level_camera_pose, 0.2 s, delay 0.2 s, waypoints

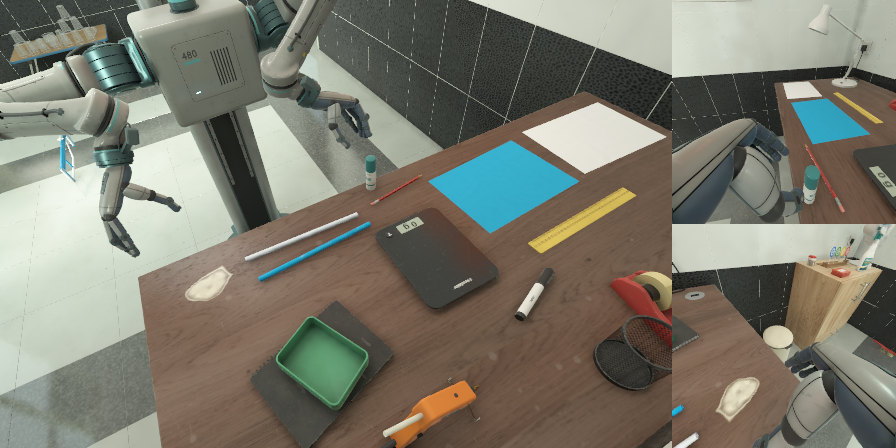R -400 492 442, 46 88 -8, -54 21 -81, 93, tips 15 -10 122, 21 103 119, 4 105 123, -13 105 119, -28 102 98. L 9 492 700, 35 82 -46, -79 0 -61, 48, tips 15 -16 122, 21 -79 123, 4 -79 123, -12 -79 120, -28 -81 107. Camera 624, -6 75 66, 100 8 0
R400623360546588492446521419093t500500500i500500500m500500500r500500500l500500500 L502623425535582454421500439048t500500500i500500500m500500500r500500500l500500500

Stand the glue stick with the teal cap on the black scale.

R400623360546589493446521418093 L505625424535582455421500439045t500498500i500500499m500502500r500502500l500501500
